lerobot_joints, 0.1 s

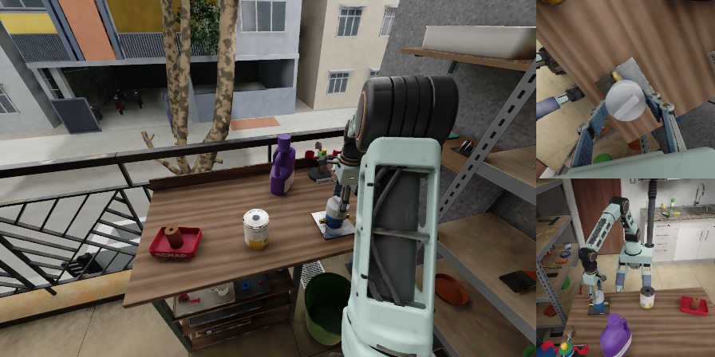R joints 11 33 -9 89 6 58 77, 546 -160 112, 0 0 -100, 99 -15 0, 76. Torso joints 233. Base. Camera 7 130 642, 80 -5 -60, -6 -100 0
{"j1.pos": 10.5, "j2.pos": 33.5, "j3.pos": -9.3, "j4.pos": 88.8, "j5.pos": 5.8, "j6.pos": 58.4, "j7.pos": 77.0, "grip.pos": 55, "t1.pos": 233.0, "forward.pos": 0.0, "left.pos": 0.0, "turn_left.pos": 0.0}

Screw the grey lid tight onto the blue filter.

{"j1.pos": 6.7, "j2.pos": 33.8, "j3.pos": -15.0, "j4.pos": 89.4, "j5.pos": 10.0, "j6.pos": 57.8, "j7.pos": 101.0, "grip.pos": 48, "t1.pos": 233.1, "forward.pos": -0.1, "left.pos": -0.1, "turn_left.pos": 0.0}
